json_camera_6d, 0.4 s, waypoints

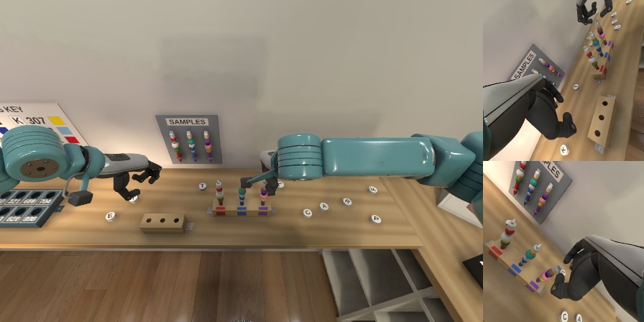R 69 60 510, 1 70 71, -8 -71 70, 14, tips 17 26 106, 17 67 107, 7 44 72. L -249 72 487, 0 71 71, -58 58 -58, 15, tips 17 -26 107, 17 -68 108, 6 -44 74. Base. Head 0 45. Camera 548, 0 -71 -71
{"right": {"position": [0.069, 0.060, 0.510], "rotation": [-0.997, 0.062, -0.054, -0.082, -0.708, 0.702], "gripper": 0.014, "thumb": [0.017, 0.026, 0.106], "index": [0.017, 0.067, 0.107], "middle": [0.007, 0.044, 0.072]}, "left": {"position": [-0.249, 0.072, 0.487], "rotation": [0.817, 0.408, -0.407, -0.576, 0.579, -0.577], "gripper": 0.015, "thumb": [0.017, -0.026, 0.107], "index": [0.017, -0.068, 0.108], "middle": [0.006, -0.044, 0.074]}, "base": [0.000, 0.000, 0.000], "head": [0.000, 0.785]}

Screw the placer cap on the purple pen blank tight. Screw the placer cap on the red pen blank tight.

{"right": {"position": [0.069, 0.055, 0.506], "rotation": [-0.859, 0.363, -0.360, -0.511, -0.608, 0.607], "gripper": 0.014, "thumb": [0.016, 0.026, 0.106], "index": [0.018, 0.067, 0.107], "middle": [0.007, 0.043, 0.074]}, "left": {"position": [-0.249, 0.071, 0.487], "rotation": [0.817, 0.408, -0.407, -0.576, 0.578, -0.577], "gripper": 0.015, "thumb": [0.017, -0.026, 0.107], "index": [0.017, -0.067, 0.108], "middle": [0.006, -0.044, 0.074]}, "base": [0.000, 0.000, 0.000], "head": [0.000, 0.785]}
